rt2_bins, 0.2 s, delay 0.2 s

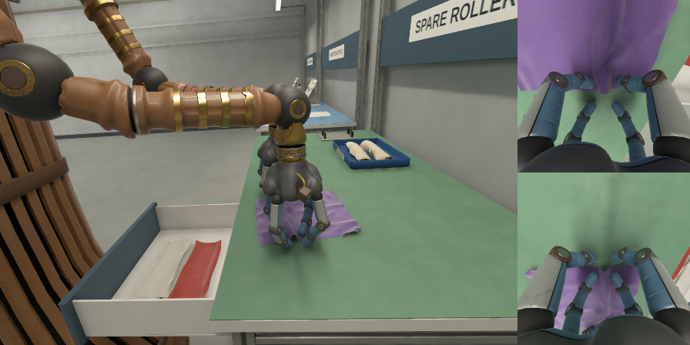R 683 -90 838, 1 -5 -100, -80 60 -4, 42, tips 0 -31 178, 29 0 178, 0 31 177, -31 0 177. L 655 162 838, -1 5 -100, -60 -80 -4, 57, tips 0 40 178, 37 0 177, 0 -36 177, -36 0 177. Base. Camera 660 -610 1186, -9 93 -34, 100 7 -7

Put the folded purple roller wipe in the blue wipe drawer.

0 128 129 127 128 128 128 201 128 129 128 128 128 128 128 128 129 127 128 128 128 127 128 128 128 128 197 128 127 128 126 128 128 128 130 128 130 128 128 128 128 128
